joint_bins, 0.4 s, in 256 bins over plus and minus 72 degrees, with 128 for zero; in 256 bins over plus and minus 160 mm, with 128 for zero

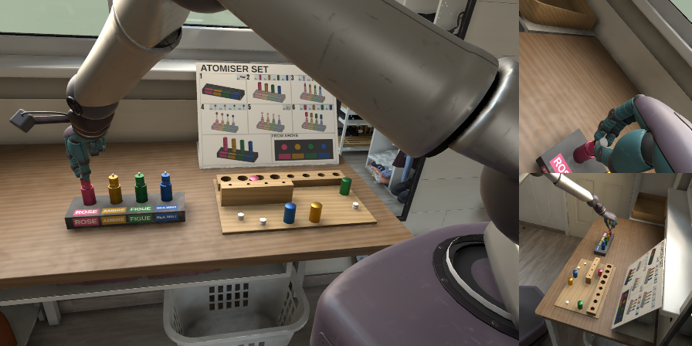R joints -42 65 -24 64 6 16 25, 702 322 105, 8 0 -100, 99 14 8, 3, tips 15 38 124, 24 56 125, 7 57 125, -10 43 56, -22 42 51. Torso joints 677. Camera -31 339 479, 76 -45 -47, -48 -87 7

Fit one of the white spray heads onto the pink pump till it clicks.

128 126 128 129 128 129 127 28 126 106 135 130 140 131 129 140 132 128 128 128 128 128 128 128
